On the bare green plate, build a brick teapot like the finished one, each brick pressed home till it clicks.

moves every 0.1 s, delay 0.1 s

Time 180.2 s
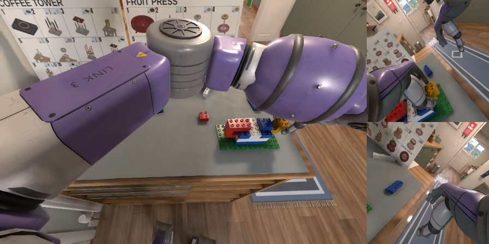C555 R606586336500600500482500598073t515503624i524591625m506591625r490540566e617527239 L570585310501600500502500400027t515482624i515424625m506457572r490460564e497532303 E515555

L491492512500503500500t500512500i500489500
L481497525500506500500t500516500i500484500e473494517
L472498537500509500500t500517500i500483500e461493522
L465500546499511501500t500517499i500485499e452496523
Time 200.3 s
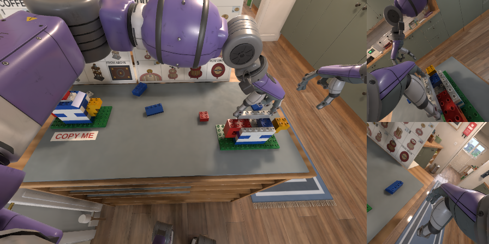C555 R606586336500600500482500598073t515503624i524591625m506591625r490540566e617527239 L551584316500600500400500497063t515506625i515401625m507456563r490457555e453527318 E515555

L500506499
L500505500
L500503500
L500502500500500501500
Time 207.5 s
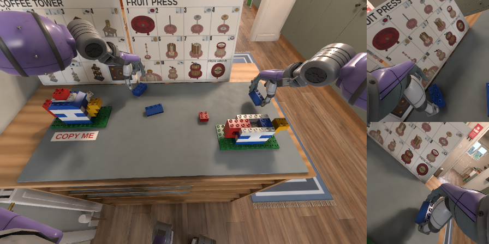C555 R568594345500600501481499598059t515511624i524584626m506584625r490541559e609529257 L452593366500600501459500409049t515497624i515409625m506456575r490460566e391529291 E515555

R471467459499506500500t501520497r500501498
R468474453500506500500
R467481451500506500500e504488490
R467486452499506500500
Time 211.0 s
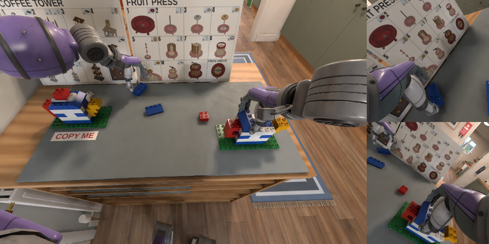C555 R544582309500600501496499600058t515511624i523584626m506584626r490543556e612523250 L452596366500600501459500409072t515497624i524410625m506410625r490460566e391530292 E515555

R499505500t502531494i499484498m499486497
R498507500t503542489i499479497m499480495
R497511500t503543488i499479497
R496515499t504544487i499478496m500480495
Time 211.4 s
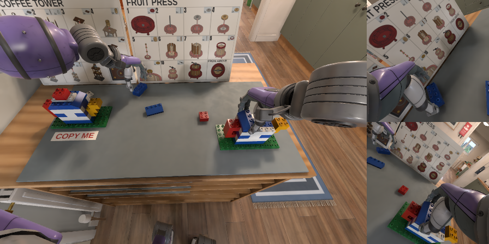C555 R544582310501600501496499600057t514511624i523583625m506583625r490543556e612523251 L452596366500600501459500409072t515497624i524410625m506410625r490460566e391530292 E515555

R497517499t505544488
R497517499
R497517499
hold
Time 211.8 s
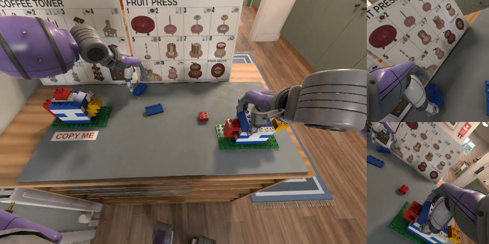C555 R543585310501600501497499600057t512510624i523582625m506582624r490543556e612525252 L452596366500600501459500409072t515497624i524410625m506410625r490460566e391530292 E515555

hold
hold
R502500499t504534493i499485499m500486498 L499508501499500500500
R504492499t501512499i500495500m500495499 L499517501t500497500i500502500m500503500
R503492499t499499500i499500500m500499500 L500518501t500495500i500505500m500505500
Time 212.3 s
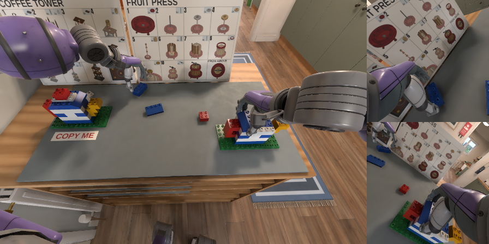C555 R544585309501600501496499600057t513511624i524583625m506583625r490543556e612525251 L452597366499600500459500409072t515497624i524410625m506410625r490460566e392530292 E515555

Rt499498500i499500500m500500499 L500514500t500495500
R500498500t500498500i500501500m500501500 L500508499t500495500i500505500m500505500
Rt500499500i500502500m500502500 Lt500495500i500505500m500505500
Rt501495500i500505500m500505500r500499502 Lt499500500i500505500m501500500
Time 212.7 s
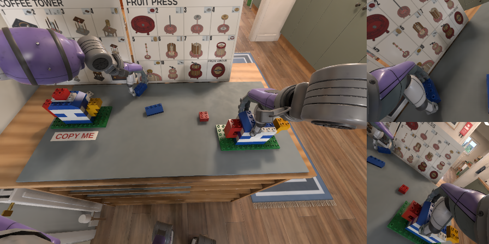C555 R544583309501600500496500600062t512507624i523584625m506584624r490543556e612524250 L452603366500600500459500409063t515492624i524415625m506415625r490460566e392532293 E515555

Rt502492499i500508500m500508500r500499505 Lt500494500i500502500m500502500r500500499
Rt502495500i500505500m500506501r500497506 Lt501486499i500505500m500505499r500500497
R500500500t502499500m500502501r500498506 Lt502479498i499507499m500509498
Rt501502500r500499505 Li499508499r500500497
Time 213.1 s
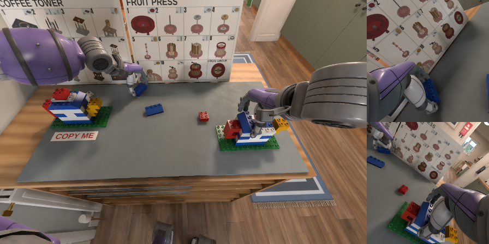C555 R544583309501600500496500600076t514500624i523591625m506591625r490541560e612524250 L452603366500600500459500409060t515491624i524416625m506416625r490460565e392532293 E515555

Rt501502500 Lt501480498i499511500m500511499r500500497
R500498500r500500502 L500499500i499511500
R500487500 L501492500r500500497
R501477500t500501500 L502484499m500510498
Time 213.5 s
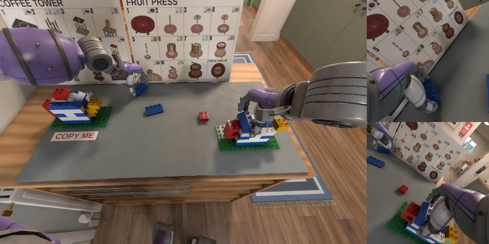C555 R544582309501600500496500600074t515502624i523591625m506591625r490540565e612524250 L452603366499600500459500409059t515490624i523417626m506417625r490460561e392532293 E515555

R504478498500498500500e502486492 L509481495500499499500t501479498r500499497
R511482497500495500500 L519482489500497499500
R526486494500488500500 L534483481500495500500
R542487490500481500500 L546483475500494500500r500499498e514494515
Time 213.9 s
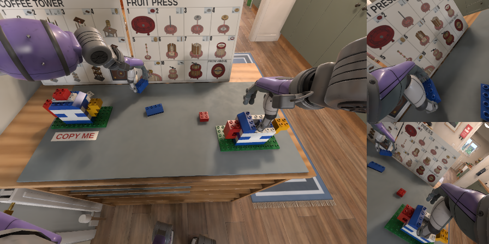C555 R547574309501600501492499600073t515503624i523591625m506591625r490540566e614519246 L456596364500600500461500408058t515490624i523417626m506417625r490459558e392530292 E515555

R553488488499477500500 L550483472500494500500
R556488487499475500500 L549484472500494500500
R557489487500473500500 L550485472499493500500
R557492487501472500500 L551485472499493500500e537492527
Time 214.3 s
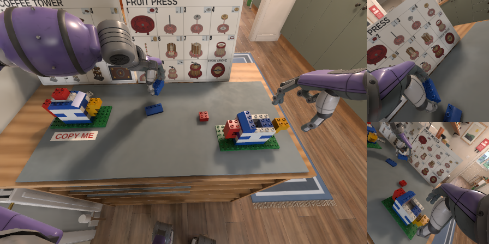C555 R568567304500600500461500592073t515503624i523591625m506591625r490540566e621522221 L477588352500600500469500405058t515490624i523417626m506417625r490458556e400528300 E515555

R558497487500472500500 L554484471500493500500e544490528
R556501487500474500500 L554484470500493500500e551491527
R541504490500480500500 L553486470499493500500e556493524
R525503494500487499500 L553486470500493500500e560493520
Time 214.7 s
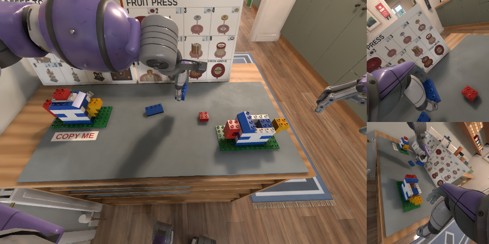C555 R593566298499600501428499570073t515503624i523591625m506591625r490540566e621525210 L500581339500600500480500402058t515490624i523417626m506417625r490458556e419525312 E515555

R512506497499493499500 L554487470500493500500e567491514
R504510499499497499500 L555489470500493500500e568492508
R501509500 L555491469500494500500e568496502
L553493470500494500500e568499495
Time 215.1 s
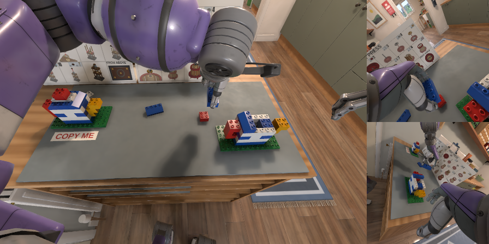C555 R600568296500600500420499560073t515503624i523591625m506591625r490540566e621525211 L524575326501600500491500400058t515490624i523417626m506417625r490458556e447521318 E515555

L553493470500493500500e566493489
L547495473500494500500e557485484
L536497479500496499500e542489485
L521498487500498499500e524495490
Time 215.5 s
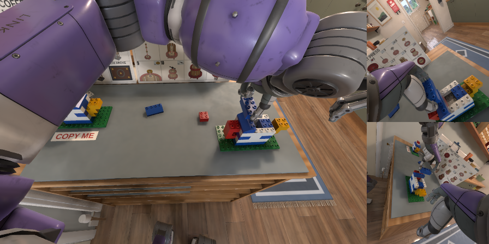C555 R600569296500600500420500560073t515503624i523591625m506591625r490540566e621525211 L546573313500600500501500400058t515490624i523417626m506417625r490458556e475518313 E515555

L510502495e511504496
L503508499e504512500
L500508500500500500500
hold
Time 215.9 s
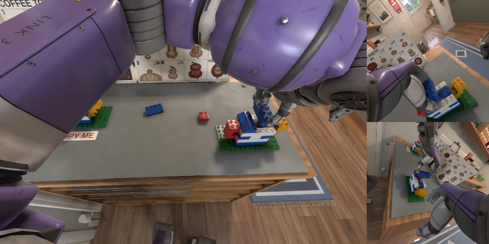C555 R600569296500600500420500560073t515503624i523591625m506591625r490540566e621525211 L552574309501600500503500400058t515490624i523417626m506417625r490458556e482519311 E515555

hold
hold
hold
L500503499499499500500
L499506498
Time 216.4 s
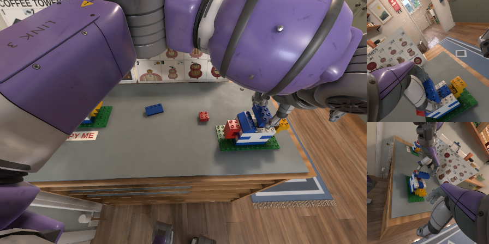C555 R600569296500600500420500560073t515503624i523591625m506591625r490540566e621525211 L552575309501600500503500400058t515490624i523417626m506417625r490458556e482520311 E515555

L499511499
L500514500
L500511500
L499507500
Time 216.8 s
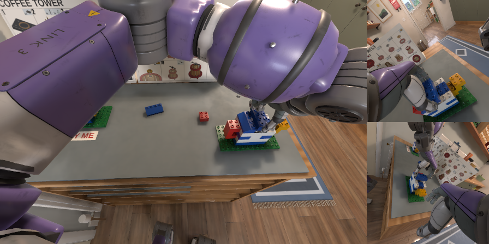C555 R600569296500600500420500560073t515503624i523591625m506591625r490540566e621525211 L552580309501600500504500400058t515490624i523417626m506417625r490458556e483522311 E515555

L499505500
L499504500
L500503500
hold
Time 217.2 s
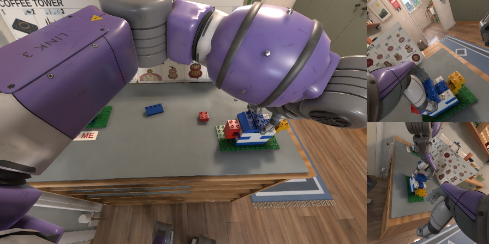C555 R600569296500600500420500560073t515503624i523591625m506591625r490540566e621525211 L551581309501600500504500400058t515490624i523417626m506417625r490458556e482524311 E515555

hold
L500503500t500476497i500512499m500511498r500499500
L500505500t501468494i499516498m499515497
L501507500t501466494m499516497
L501509500t502466493i499516498e501510500
L500510500e501514500
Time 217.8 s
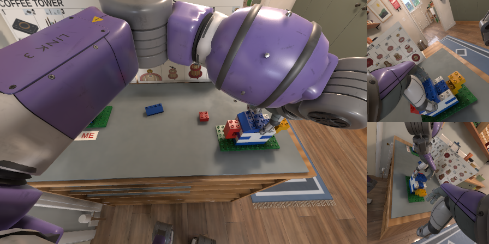C555 R600569296500600500420500560073t515503624i523591625m506591625r490540566e621525211 L552582309501600500504500400058t515490624i523417626m506417625r490457556e483524311 E515555

L500510500e500513500
Li499517498e500510500
hold
hold
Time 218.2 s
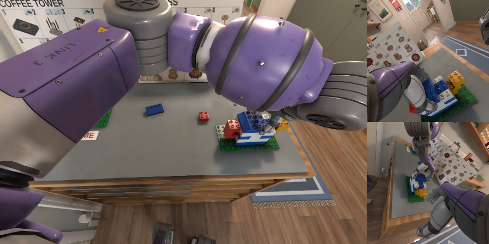C555 R600569296500600500420500560073t515503624i523591625m506591625r490540566e622526211 L552583309501600500504500400058t514490624i523418625m506417625r490457556e483528312 E515555

hold
L500504500t501482499i500508500m500508499
L499500500t501500500i500501500m500501500
L499500500t500501500i500499500m500499500
Lt500501500i500498500m500499500
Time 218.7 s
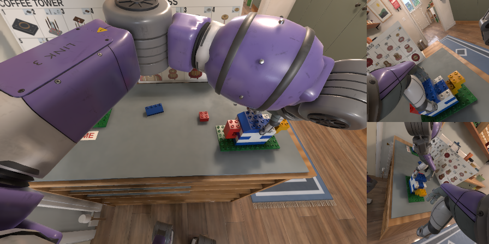C555 R600569296500600500420500560073t515503624i523591625m506591625r490540566e621525211 L552582309501600500504500400059t515491624i524417626m506417625r490457556e482528311 E515555

L500500499t499501500i500498500m500498500
Lt499502500i500498500m500497500
Lt500506500i500493500m500492500r500501504
Lt500505500i500494500m500494500r500502506
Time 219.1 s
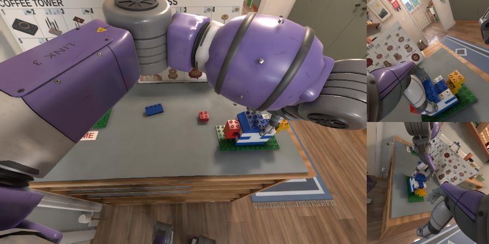C555 R600569296500600500420500560073t515503624i523591625m506591625r490540566e621525211 L551582309500600500504500400064t514493624i524414626m506414625r490457556e482528311 E515555

Lt501503500i500497500m500497500r500503507
L500497500r500501505
L500487500r500500504
L499478501
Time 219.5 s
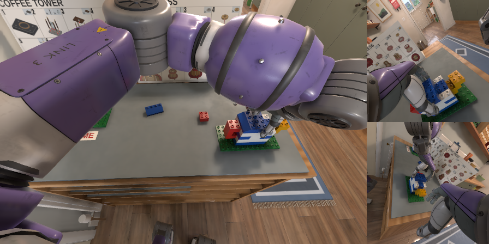C555 R600569296500600500420500560073t515503624i523591625m506591625r490540566e621525211 L551582309501600500504500400074t515498624i524409626m506409625r490460563e482528311 E515555

L495484502500502500500t500499500e494487502
L489494504500505500500e485485505
L473500510500512500500e465486511
L458501516500519500500e440490516
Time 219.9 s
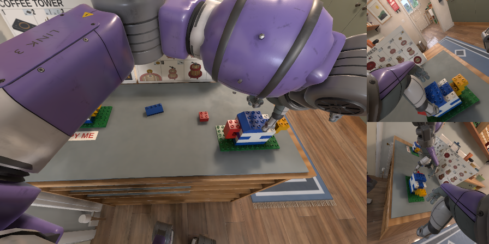C555 R600569296500600500420500560073t515503624i523591625m506591625r490540566e621525211 L549576310501600500500500400073t515497624i524409626m506409625r490459566e479522313 E515555

L446504519500524500500e421496514
L441505521500526500500e411505506
L439508521499527501500
L440510521499527501500
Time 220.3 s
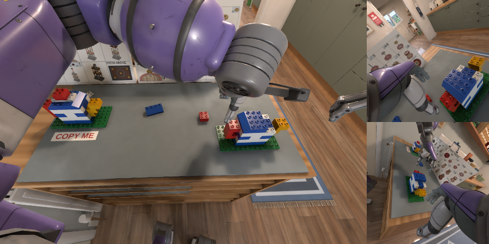C555 R600569296500600500420500560073t515503624i523591625m506591625r490540566e621525211 L528577318501600500467500406073t515497624i524409626m506409625r490459566e447521318 E515555

L439512522500527500500
L440513521500527500500
L441514521500527501500e436504460
L443514521500526500500e448501460
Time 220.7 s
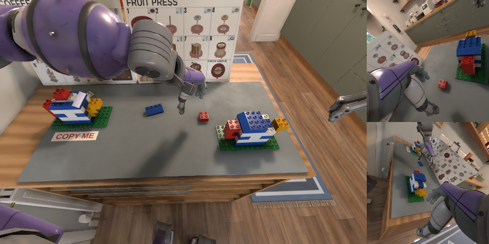C555 R600570296500600500420500560073t515503624i523591625m506591625r490540566e621525211 L501582327500600499432499427073t515497624i524409626m506409625r490459566e409526306 E515555

L446514520500524500500
L450513519501523500500
L462515515501518500500
L476515509500512500500
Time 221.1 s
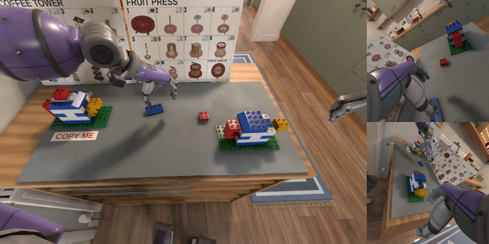C555 R600569296500600500420500560073t515503624i523591625m506591625r490540566e621525211 L477588336500600500410500457073t515497624i524409626m506409625r490459566e391527291 E515555

L489515504500506501500
L497515501
L500510500
hold
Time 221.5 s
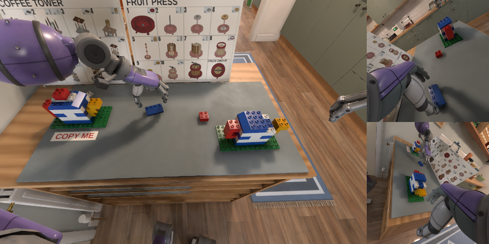C555 R600569296500600500420500560073t515503624i523591625m506591625r490540566e621525211 L471595338500600500406500467073t515497624i524409626m506409625r490459566e390530290 E515555

L500500500
hold
hold
L500509500500501499500
L500517500t500497500i500502500m501503500
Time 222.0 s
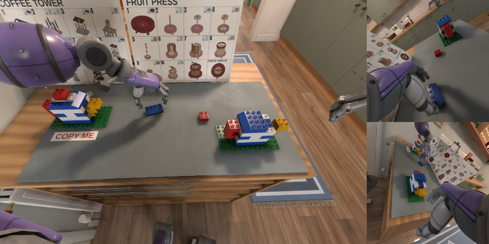C555 R600569296500600500420500560073t515503624i523591625m506591625r490540566e621525211 L471596338500600500406500467073t515497624i524409626m506409625r490459566e390530290 E515555

L500518500t500495500i500504500m501505500
L500515500t500495500i500504500m500505500
L500509499t500495500i500504500m500505500
L500503500t500495500i500504500m500505500
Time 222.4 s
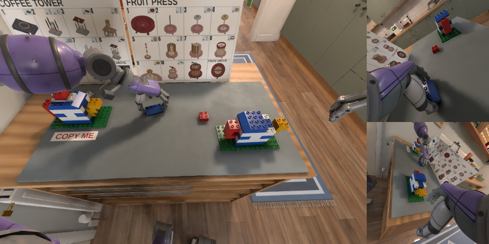C555 R600569296500600500420500560073t515503624i523591625m506591625r490540566e621525211 L471603338500600500405500468064t515493624i524413626m506414625r490459566e391532290 E515555

Lt500495500i500504500m500505500
Lt500499500i500499500m500501500
Lt500493500i500502500m500503500
Lt500485499i500506500m500506499r500500497
Lt501480498i499509499m500509498
Lm499510498r500500497
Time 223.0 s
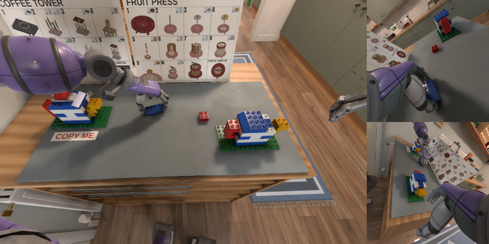C555 R600569296500600500420500560073t515503624i523591625m506591625r490540566e621525211 L471603338500600500405500468059t515490624i524416626m507416625r490459564e391532291 E515555

L500499500t501480498i499510499m499511498r500500497
L500491499
L502483499r500500497e499493499
L509480498500497500500r500499497e500490501
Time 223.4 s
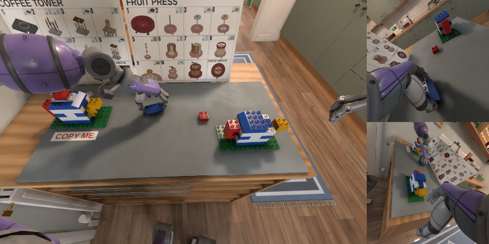C555 R600569296500600500420500560073t515503624i523591625m506591625r490540566e621525211 L471601338500600500405500468059t515490624i523416625m506416625r490459561e390532290 E515555

L518481495500493500500
L532482490500487501500r500499497
L545481485500481500500
L551481483500478500500
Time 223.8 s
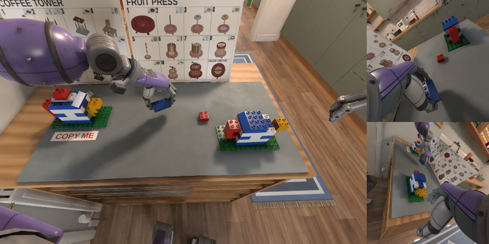C555 R600569296500600500420500560073t515503624i523591625m506591625r490540566e621525211 L481593335499600500411499454059t515490624i523416625m506416625r490458557e393528293 E515555

L556481482500477500500
L557481483500476499500e552493537
L556482483500476499500e561491535
L556481482500476499500e572491531
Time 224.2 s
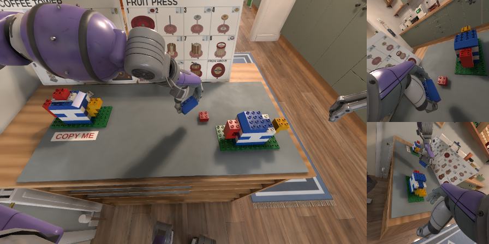C555 R600570296500600500420500560073t515503624i523591625m506591625r490540566e621526211 L505585327500600500432500427059t515490624i523416625m506416625r490458556e410527307 E515555

L556483482500477500500e576491525
L557483482500476500500e582490517
L556484482500477500500e582491506
L555487482500477500500e581493496
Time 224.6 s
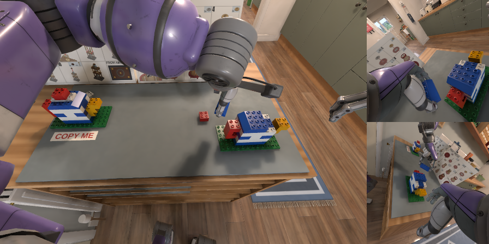C555 R600569296500600500420500560073t515503624i523591625m506591625r490540566e621525211 L530576319500600500462500407059t515490624i523416625m506416625r490458556e444522318 E515555

L554492482500477500500e577497488
L551495482500479500500e572500481
L544496484500483500500e557499479
L529498490501489499500
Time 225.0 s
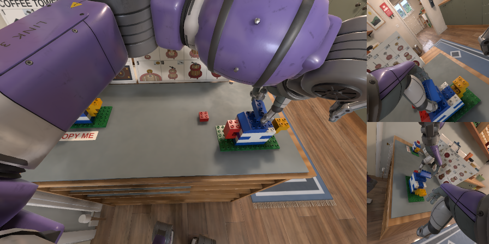C555 R600569296500600500420500560073t515503624i523591625m506591625r490540566e621525211 L551573312499600499492499400059t515490624i523416625m506416625r490458556e478520313 E515555

L516499494501493499500
L507504498
L502509500t500480498r500499500
hold
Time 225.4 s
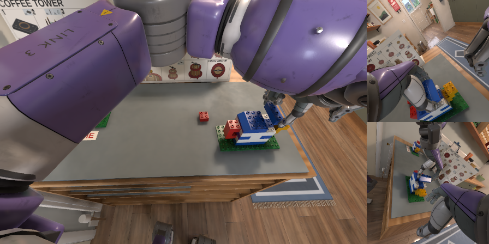C555 R600569296500600500420500560073t515503624i523591625m506591625r490540566e621525211 L560574309500600500504500400059t515490624i523416625m506416625r490458556e489521308 E515555

hold
L500500500
hold
hold
L500504500499500501500
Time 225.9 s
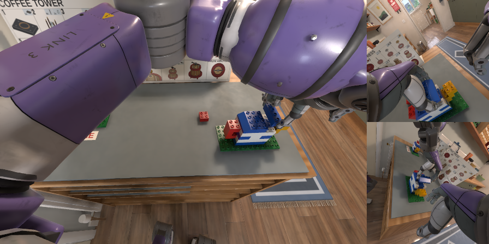C555 R600569296500600500420500560073t515503624i523591625m506591625r490540566e621525211 L560575309500600500504500400059t515490624i523416625m506416625r490457556e489522308 E515555

L500508500
L500512500500500501500
L499514500
L499511500
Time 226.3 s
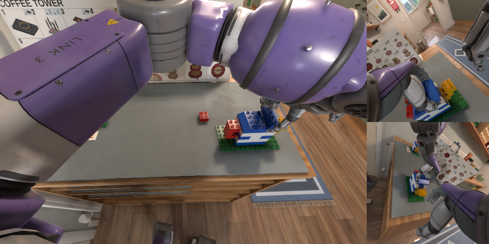C555 R600569296500600500420500560073t515503624i523591625m506591625r490540566e621525211 L559579309499600499504499400059t515490624i523416625m506416625r490457556e489524308 E515555

L499506500
L499505500
L500505500
hold
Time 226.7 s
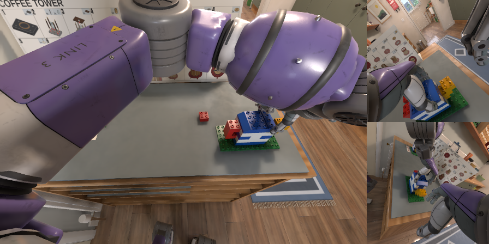C555 R600569296500600500420500560073t515503624i523591625m506591625r490540566e621525211 L559582309499600499504500400059t515490624i523416625m506416625r490457556e489526308 E515555

hold
hold
L501505500t502469494i499515499m500515497
L501508500t503459489i499520497m500521495
L502512500t503458488i499521497
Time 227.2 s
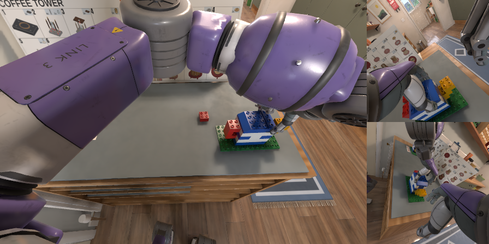C555 R600569296500600500420500560073t515503624i523591625m506591625r490540566e621525211 L559582309499600500504500400058t514490624i523417625m506417625r490457556e489526308 E515555

L503515501t504457488i499522497m500522495
L503517501e502516499
L503518500e501519499
L502516500
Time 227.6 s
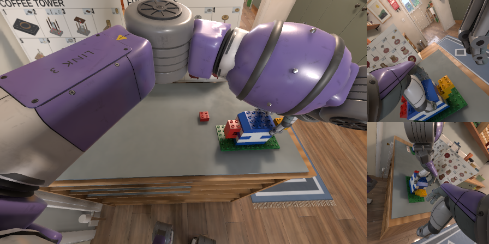C555 R600569296500600500420500560073t515503624i523591625m506591625r490540566e622525211 L560585310499600500504500400057t513489624i523417625m506417624r490457556e490529308 E515555

hold
hold
hold
L499501500t504466493i499516498m500516497
L497493500t501488500i500505500m500506500
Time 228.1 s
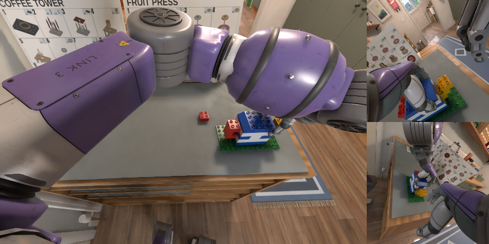C555 R600569296500600500420500560073t515503624i523591625m506591625r490540566e622525211 L560586310499600500504500400057t513490624i523418625m506418624r490457556e490531308 E515555

L498492500t499501500i500499500m499500500
Lt499501500m500499500
Lt500501500i500498500m500498500
Lt500501500i500498500m500498500
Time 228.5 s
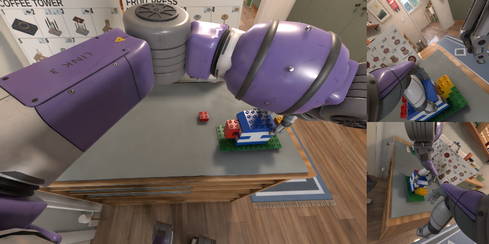C555 R600569296500600500420500560073t515503624i523591625m506591625r490540566e621525211 L559583309499600500504500400061t513492624i524416625m506416625r490457556e489530308 E515555

Lt500505499i500495500m500495500r500501501
Lt501508499i500492500m500492500r500501505
Lt502505500i500495500m500495500r500501505
L500498500t502501501i500499500m500499500r500501505
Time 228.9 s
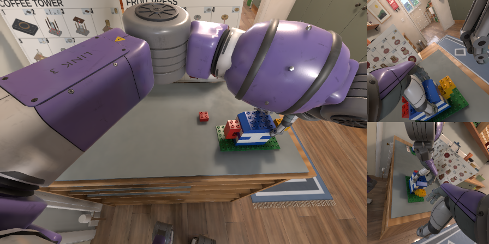C555 R600569296500600500420500560073t515503624i523591625m506591625r490540566e621525211 L559583309499600500504500400071t513497624i524411625m506411625r490458558e489530308 E515555

L500488500i500501500m500501500r500501505
L499479500t501495500i500503500m500503500r500501505
L498483501t500491500i500508500m500508500
L494491503t500488500i500513500m500512500
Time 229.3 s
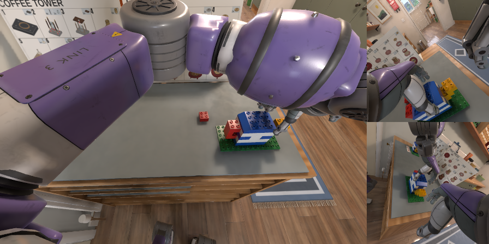C555 R600569296500600500420500560073t515503624i523591625m506591625r490540566e621525211 L559578309499600500504500400073t515497624i524410625m506410625r490459565e489527308 E515555

L484497508t500488500i500513500m500512500
L472500513500499500500t500497500i500502500m500501500e472495513
L459501519t501484498i499507499m500507499r500500498e460485516
L451501523500499500500t500498500i500502500m500503500r500501500e451486516
